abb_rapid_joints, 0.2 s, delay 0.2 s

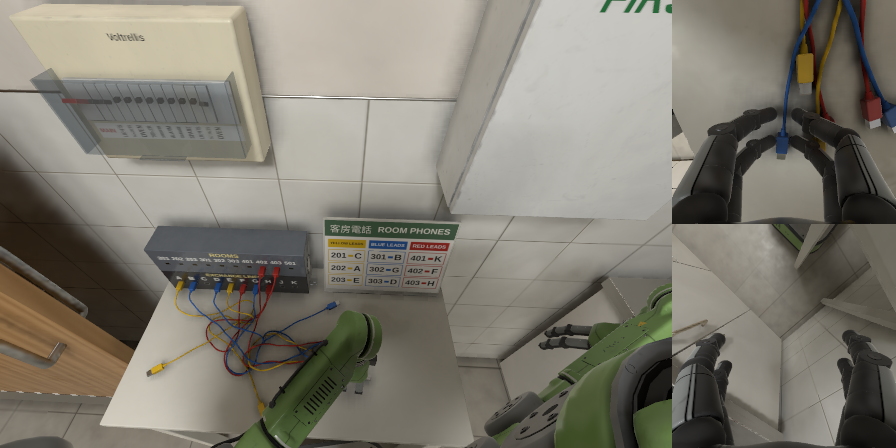R joints 66 -12 56 73 112 157 6, 242 -562 981, 0 0 -100, 77 64 0, 126, tips 18 -74 147, 18 74 147, -18 74 147, -18 -74 147. L joints -50 -14 32 84 134 128 -10, 309 -71 856, 0 0 -100, 97 -23 0, 14, tips 19 15 147, 18 -16 147, -18 -17 146, -18 15 147. Torso joints 805. Base. Camera 110 -11 1650, 66 -7 -75, -11 -99 0
T_ROB_R: MoveAbsJ [66.2,-12.1,55.7,72.5,112.3,157.1,6.1], vmax, fine, tool0;
T_ROB_R: g_MoveTo 126.1;
T_ROB_R: Set_thumb [18.4,-73.8,146.7];
T_ROB_R: Set_index [18.4,73.7,146.7];
T_ROB_R: Set_middle [-18.4,73.7,146.7];
T_ROB_R: Set_ring [-18.4,-73.7,146.7];
T_ROB_L: MoveAbsJ [-49.6,-13.9,32.1,83.8,134.4,127.8,-9.6], vmax, fine, tool0;
T_ROB_L: g_MoveTo 14.3;
T_ROB_L: Set_thumb [18.5,14.7,146.5];
T_ROB_L: Set_index [18.4,-15.6,146.6];
T_ROB_L: Set_middle [-18.4,-16.6,146.4];
T_ROB_L: Set_ring [-18.4,15.4,146.8];
Set_torso [805.5];
Set_base [0.0,0.0,0.0];

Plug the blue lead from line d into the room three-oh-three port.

T_ROB_L: MoveAbsJ [-49.6,-14.0,32.1,83.9,134.4,127.8,-9.6], vmax, fine, tool0;
T_ROB_L: g_MoveTo 0.0;
T_ROB_L: Set_thumb [18.5,6.8,146.5];
T_ROB_L: Set_index [18.4,-7.9,146.6];
T_ROB_L: Set_middle [-18.4,-16.4,146.7];
T_ROB_L: Set_ring [-18.4,13.0,147.0];
Set_base [-0.1,0.0,0.0];
